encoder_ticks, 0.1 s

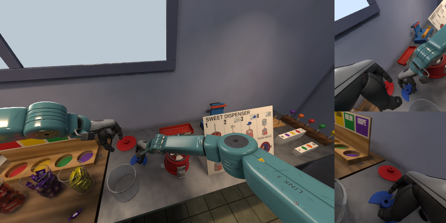R joints 79 -4 -108 59 62 -26 64, 522 159 35, -18 37 -91, 90 44 0, 29, tips 15 16 124, 15 76 125, 6 44 75. L joints 123 65 -119 131 67 -50 67, 450 201 242, -4 -21 -98, -98 20 0, 27, tips 15 -17 124, 15 -76 126, 7 -44 74. Torso joints 306. Base. Camera 157 0 599, 82 0 -58, 0 -100 0
2942,2008,825,2721,2748,1754,2777,29,15,16,124,15,76,125,6,44,75,3453,2793,694,3533,2810,1483,2812,27,15,-17,124,15,-76,126,7,-44,74,306,0,0,2048

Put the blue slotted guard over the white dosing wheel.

2905,2000,854,2685,2740,1755,2735,24,15,19,124,15,71,125,6,44,75,3453,2793,694,3532,2812,1484,2810,27,14,-17,124,15,-76,126,7,-44,73,306,0,0,2048
